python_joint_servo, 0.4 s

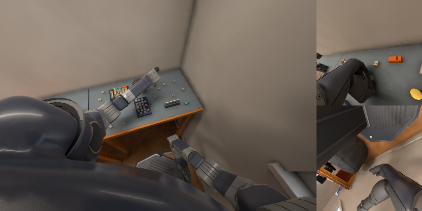R joints -29 20 -37 24 28 -109 8, 108 -149 656, -73 -62 27, -19 -19 -96, 96, tips 15 -12 123, 21 106 124, 4 106 125, -13 107 122, -28 104 102. L joints 32 41 -61 68 -5 -99 99, 543 328 801, 1 6 -100, -15 -99 -6, 6, tips 18 -31 108, 19 -59 109, 7 -44 74, -10 -40 66, -21 -39 60. Torso joints 592. Base. Camera 97 24 1438, 49 18 -86, 34 -94 0
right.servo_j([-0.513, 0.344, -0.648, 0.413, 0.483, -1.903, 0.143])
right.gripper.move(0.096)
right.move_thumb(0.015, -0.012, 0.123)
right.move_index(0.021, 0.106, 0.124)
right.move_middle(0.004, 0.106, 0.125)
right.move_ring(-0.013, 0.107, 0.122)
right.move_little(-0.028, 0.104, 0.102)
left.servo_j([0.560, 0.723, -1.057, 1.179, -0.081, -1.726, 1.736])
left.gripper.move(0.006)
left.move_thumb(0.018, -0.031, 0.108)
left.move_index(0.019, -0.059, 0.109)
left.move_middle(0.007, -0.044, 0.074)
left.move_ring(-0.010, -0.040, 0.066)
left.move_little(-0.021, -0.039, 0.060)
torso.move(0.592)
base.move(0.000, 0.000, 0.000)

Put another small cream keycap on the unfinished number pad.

right.servo_j([-0.512, 0.344, -0.648, 0.414, 0.482, -1.903, 0.144])
left.servo_j([0.571, 0.720, -1.060, 1.203, -0.082, -1.736, 1.722])
left.gripper.move(0.000)
left.move_thumb(0.018, -0.034, 0.105)
left.move_index(0.019, -0.054, 0.106)
left.move_middle(0.007, -0.044, 0.071)
left.move_ring(-0.010, -0.040, 0.062)
left.move_little(-0.020, -0.039, 0.057)
